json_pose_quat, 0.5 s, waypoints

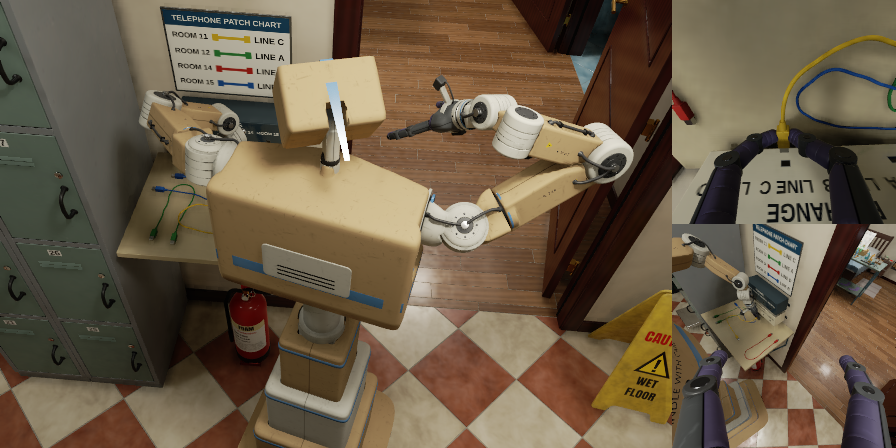R 249 -125 587, 48 64 -60, 84 -53 12, 126, tips 0 -74 146, 0 74 147. L 420 418 69, 28 7 -96, -24 97 0, 8, tips 0 12 145, 0 -13 146. Base. Camera -798 -248 1383, 64 18 -74, 32 -95 4
{"right": {"position": [0.249, -0.125, 0.587], "rotation": [0.169, -0.771, -0.456, -0.412], "gripper": 0.126, "thumb": [0.000, -0.074, 0.146], "index": [0.000, 0.074, 0.147]}, "left": {"position": [0.420, 0.418, 0.069], "rotation": [0.147, -0.122, 0.982, 0.018], "gripper": 0.008, "thumb": [0.000, 0.012, 0.145], "index": [0.000, -0.013, 0.146]}, "base": [0.000, 0.000, 0.000]}

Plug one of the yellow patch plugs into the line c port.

{"right": {"position": [0.248, -0.125, 0.587]}, "left": {"position": [0.424, 0.419, 0.068], "rotation": [0.148, -0.121, 0.981, 0.017], "gripper": 0.000, "thumb": [0.000, 0.001, 0.140], "index": [0.000, 0.005, 0.138]}}
